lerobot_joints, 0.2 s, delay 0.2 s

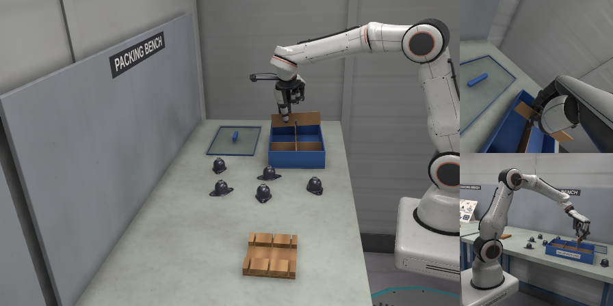R joints 12 13 93 -64 75 57, 614 -253 120, -6 -9 -99, 27 -96 7, 0, tips 21 57 176, 34 76 178, 9 75 178, -14 61 79, -31 60 72. Torso joints 375. Base. Camera 218 1177 655, 37 -83 -42, -92 -38 -6
{"j1.pos": 11.7, "j2.pos": 13.1, "j3.pos": 93.4, "j4.pos": -64.4, "j5.pos": 74.7, "j6.pos": 57.2, "grip.pos": 0, "thumb_x.pos": 21.3, "thumb_y.pos": 57.0, "thumb_z.pos": 176.3, "index_x.pos": 33.6, "index_y.pos": 76.4, "index_z.pos": 177.7, "middle_x.pos": 9.2, "middle_y.pos": 75.4, "middle_z.pos": 178.4, "ring_x.pos": -14.0, "ring_y.pos": 61.4, "ring_z.pos": 79.4, "little_x.pos": -31.2, "little_y.pos": 59.6, "little_z.pos": 72.0, "t1.pos": 374.6, "forward.pos": 0.0, "left.pos": 0.0, "turn_left.pos": 0.0}

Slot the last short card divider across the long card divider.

{"j1.pos": 12.1, "j2.pos": 12.9, "j3.pos": 94.4, "j4.pos": -63.2, "j5.pos": 72.8, "j6.pos": 56.5, "grip.pos": 0, "thumb_x.pos": 21.3, "thumb_y.pos": 73.0, "thumb_z.pos": 170.5, "index_x.pos": 31.9, "index_y.pos": 69.2, "index_z.pos": 175.4, "middle_x.pos": 8.1, "middle_y.pos": 66.7, "middle_z.pos": 174.1, "ring_x.pos": -14.1, "ring_y.pos": 61.7, "ring_z.pos": 79.1, "little_x.pos": -30.7, "little_y.pos": 59.6, "little_z.pos": 72.0, "t1.pos": 374.6, "forward.pos": 0.2, "left.pos": -0.1, "turn_left.pos": 0.0}
